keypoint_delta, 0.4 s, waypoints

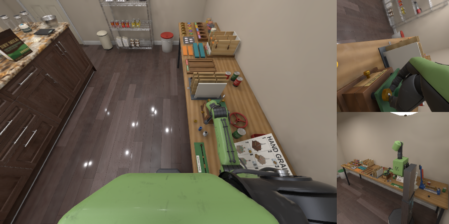R 315 670 429, 49 85 17, -31 -1 95, 0, tips 10 40 121, 18 62 124, 7 45 63, -10 43 56. Base. Head 0 58. Camera 803, 0 85 53, 100 0 0

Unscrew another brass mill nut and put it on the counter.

R499503498505501482495501514t505482503i497508500m500499504r500499504
